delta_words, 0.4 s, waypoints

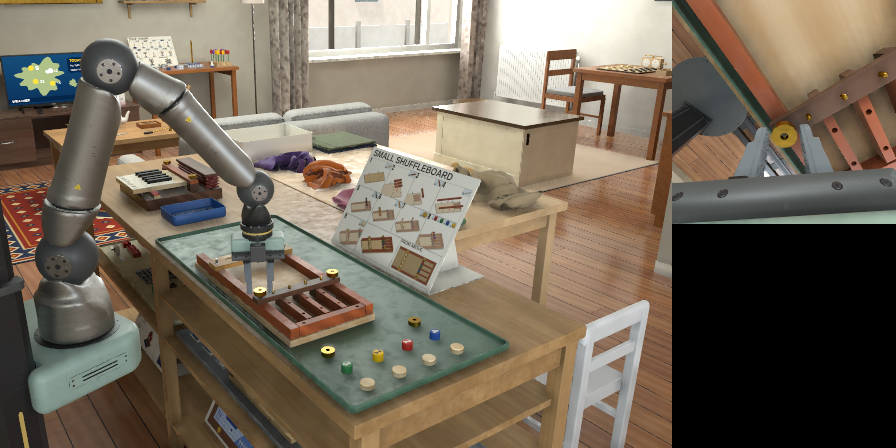R -164 611 1295, 0 100 0, 99 0 12, 33. Base. Camera 693, 0 34 94, 100 0 0

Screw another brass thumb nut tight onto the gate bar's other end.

R down 2 near 1 ccw 48 B500500500
